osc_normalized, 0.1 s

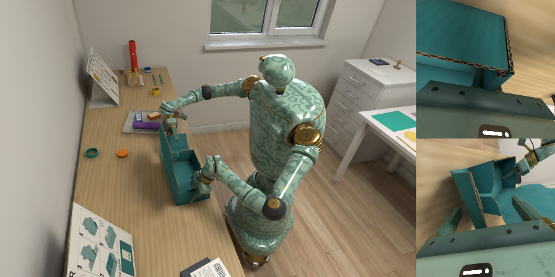R 548 -178 79, 0 87 -49, -1 49 87, 110. L 556 156 25, 44 0 -90, 0 100 0, 9. Base. Camera 792 872 972, -30 -72 -62, -94 33 6

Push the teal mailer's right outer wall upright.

[0.002, 0.036, 0.010, 0.003, 0.008, 0.009, -1.00, 0.000, 0.000, 0.000, 0.000, 0.000, 0.000, 1.00, 0.000, 0.000, 0.000]
